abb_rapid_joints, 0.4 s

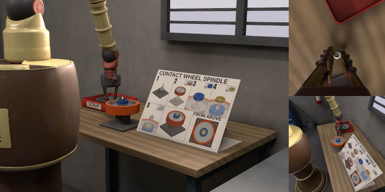R joints 4 43 41 73 0 23 -47, 618 -40 42, 0 0 -100, 68 -73 0, 18. Torso joints 406. Base. Camera -1100 -894 512, 91 36 -21, 36 -93 0
MoveAbsJ [4.0,42.7,40.7,73.2,0.2,22.9,-47.4], vmax, fine, tool0;
g_MoveTo 18.3;
Set_torso [406.0];
Set_base [0.0,0.0,0.0];

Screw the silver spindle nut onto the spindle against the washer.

MoveAbsJ [5.5,31.6,40.1,81.0,-0.6,27.1,-77.9], vmax, fine, tool0;
g_MoveTo 8.7;
Set_base [0.0,-0.3,0.0];
